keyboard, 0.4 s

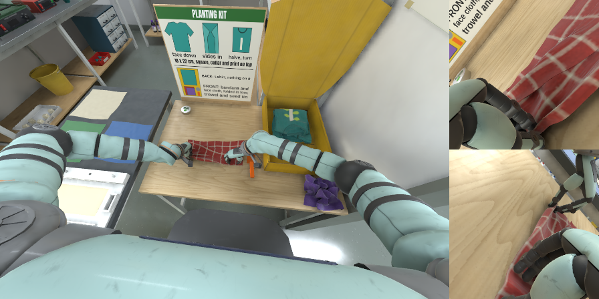R 38 649 331, 1 100 0, -99 1 16, 27, tips 12 19 105, 18 58 105, 3 58 105. L -175 649 368, 0 100 -1, -20 -1 -98, 0, tips 14 -31 106, 18 -43 106, 3 -43 105. Base. Head 7 55. Camera 1442, 0 85 53, 100 1 0

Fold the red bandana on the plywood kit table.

R> a4 w1 x16 thumb 0 5 0 index 0 -6 0 middle 0 -5 0
